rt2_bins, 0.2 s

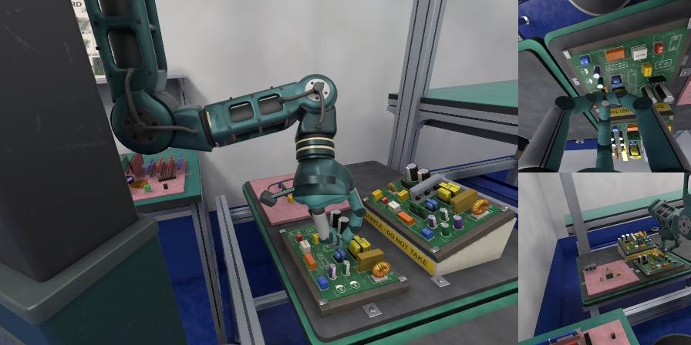R 165 -272 46, 12 -28 -95, 99 -7 15, 8, tips 0 -12 152, 11 6 152, -10 6 152. Base. Camera -208 -303 334, 83 40 -40, 41 -91 -6

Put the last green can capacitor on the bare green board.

0 114 124 117 153 146 168 255 128 128 128 128 128 128 128 128 128 128 128 128
